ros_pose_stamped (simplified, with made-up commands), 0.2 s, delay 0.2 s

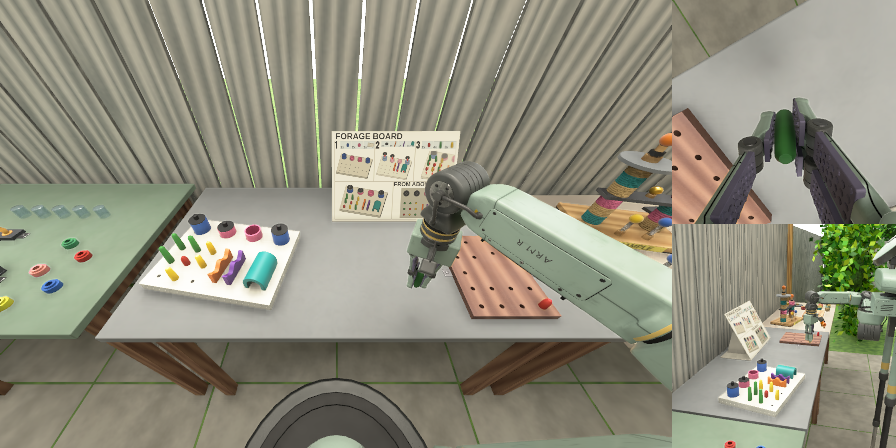R 546 -189 104, 0 -1 -100, 45 89 -1, 15. Base. Head 0 42. Camera 239 0 553, 74 0 -67, 0 -100 0
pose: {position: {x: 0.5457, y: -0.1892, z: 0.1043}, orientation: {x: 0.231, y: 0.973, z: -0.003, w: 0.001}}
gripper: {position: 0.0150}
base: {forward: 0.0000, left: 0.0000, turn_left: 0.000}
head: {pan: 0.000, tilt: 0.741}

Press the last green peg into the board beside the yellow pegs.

pose: {position: {x: 0.5543, y: -0.0867, z: 0.1101}, orientation: {x: 0.220, y: 0.975, z: 0.001, w: 0.000}}
gripper: {position: 0.0000}
base: {forward: 0.0001, left: -0.0002, turn_left: 0.000}
head: {pan: 0.002, tilt: 0.741}
